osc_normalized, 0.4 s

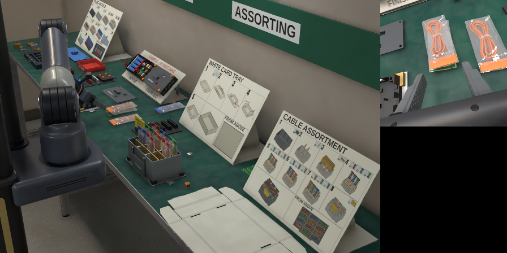R 389 544 62, 74 2 -67, 4 -100 0, 58. Base. Camera -359 -1503 1000, 45 78 -44, 86 -51 0

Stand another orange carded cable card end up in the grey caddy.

[0.139, 0.007, -0.125, -0.002, 0.000, 0.014, -0.23, 0.000, 0.000, 0.000]
